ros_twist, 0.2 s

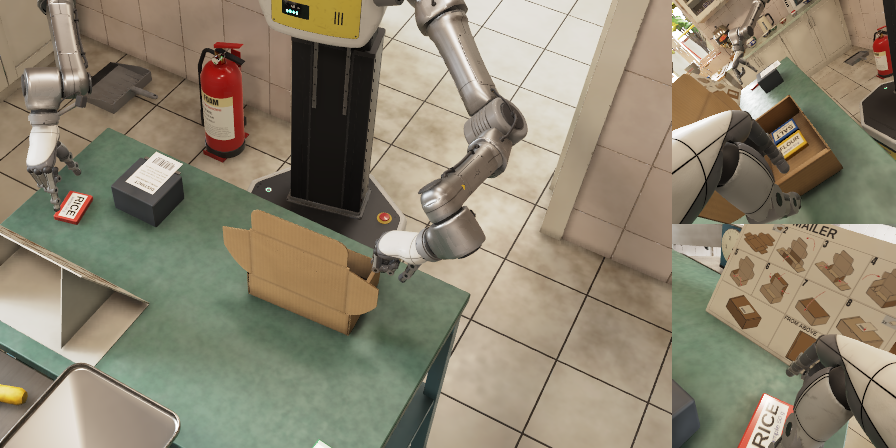R 620 -422 895, -1 31 -95, 100 1 0, 68, tips 9 -6 134, 17 108 136, 7 47 80, -11 43 72. L 678 337 966, -2 -4 -100, 16 99 -4, 14, tips 15 -29 134, 17 -71 135, 7 -47 81, -11 -44 71. Base. Camera 1778 466 2362, -64 -15 -75, -28 96 5

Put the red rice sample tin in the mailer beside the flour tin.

right_twist: {linear: {x: -0.006, y: 0.003, z: -0.065}, angular: {x: 0.00, y: 0.00, z: 0.00}}
right_gripper: {position: 0.071}
right_thumb: {thumb_x: -0.002, thumb_y: -0.015, thumb_z: -0.005}
right_index: {index_x: -0.001, index_y: 0.019, index_z: -0.005}
right_middle: {middle_x: 0.000, middle_y: 0.000, middle_z: 0.000}
right_ring: {ring_x: 0.000, ring_y: 0.000, ring_z: 0.000}
left_twist: {linear: {x: 0.000, y: 0.000, z: 0.000}, angular: {x: 0.00, y: 0.00, z: 0.00}}
left_gripper: {position: 0.014}
left_thumb: {thumb_x: 0.000, thumb_y: 0.000, thumb_z: 0.000}
left_index: {index_x: 0.000, index_y: 0.000, index_z: 0.000}
left_middle: {middle_x: 0.000, middle_y: 0.000, middle_z: 0.000}
left_ring: {ring_x: 0.000, ring_y: 0.000, ring_z: 0.000}
cmd_vel: {linear: {x: 0.000, y: 0.000}, angular: {z: 0.00}}
